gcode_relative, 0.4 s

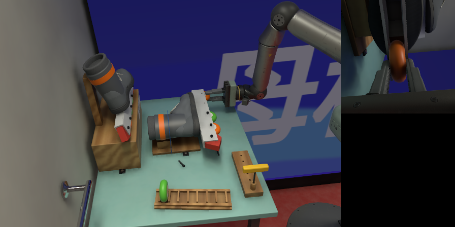R 548 -335 94, 100 -2 0, 0 0 100, 23. Base. Camera 750 792 833, -2 -81 -58, -99 8 -7

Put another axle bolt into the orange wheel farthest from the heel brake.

G91 G1 X-2.1 Y0.4 Z0.0 A0.0 B0.0 C0.0 S36.4
